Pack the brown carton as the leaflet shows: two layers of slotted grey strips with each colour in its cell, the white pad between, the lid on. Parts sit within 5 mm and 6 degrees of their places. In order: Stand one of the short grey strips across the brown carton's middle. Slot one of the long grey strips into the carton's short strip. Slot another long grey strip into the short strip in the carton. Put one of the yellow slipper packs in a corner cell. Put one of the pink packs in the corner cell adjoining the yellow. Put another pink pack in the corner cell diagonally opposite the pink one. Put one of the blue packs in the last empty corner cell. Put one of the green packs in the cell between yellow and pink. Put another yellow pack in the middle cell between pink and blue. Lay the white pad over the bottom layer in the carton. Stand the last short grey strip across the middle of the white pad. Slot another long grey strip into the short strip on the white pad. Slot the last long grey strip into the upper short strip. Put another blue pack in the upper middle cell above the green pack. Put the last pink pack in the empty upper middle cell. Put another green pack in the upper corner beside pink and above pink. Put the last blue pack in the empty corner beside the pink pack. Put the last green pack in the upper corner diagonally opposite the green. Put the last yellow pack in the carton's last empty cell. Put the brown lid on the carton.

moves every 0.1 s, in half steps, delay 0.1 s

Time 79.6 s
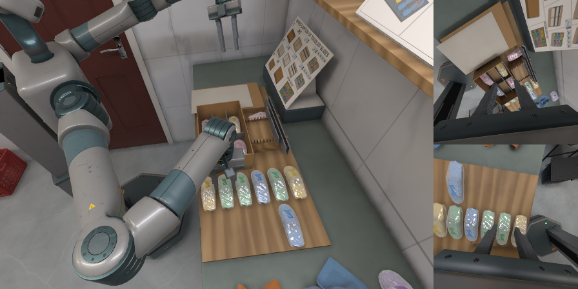C550 R496672341499600500401499489049e444602275 L507614477511592462594479475048e416571506

R501582482
R498562493
R496536499
hold
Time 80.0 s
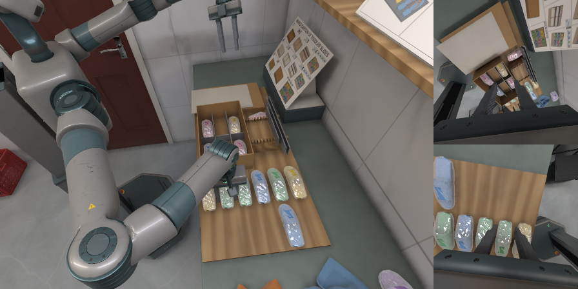C550 R497685339499600500401499489049e443602274 L507614477511592462594479475048e416571506

hold
hold
R498508499501500498504
R501518498
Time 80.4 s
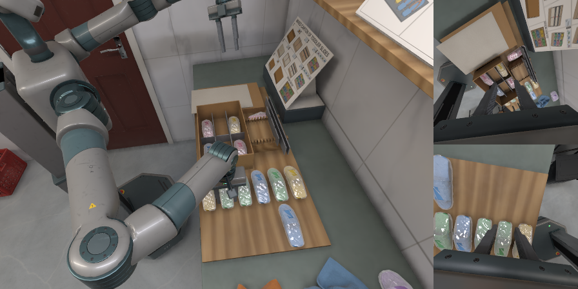C550 R497686339500600500401500489053e443602274 L507614477511592462594479475048e416571506

R501534498
R501542498
R498546499
R498544501
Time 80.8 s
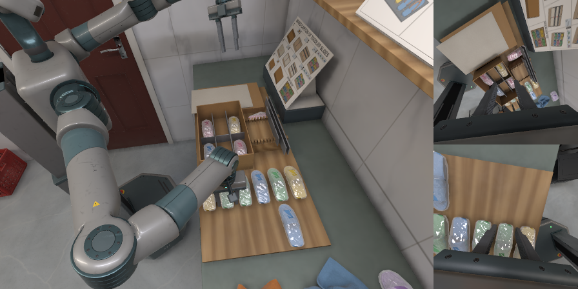C550 R497693338500600500401500489053e445602275 L507614477511592462594479475048e416571506

R498536501e512504508
R498526499e511508507
hold
hold
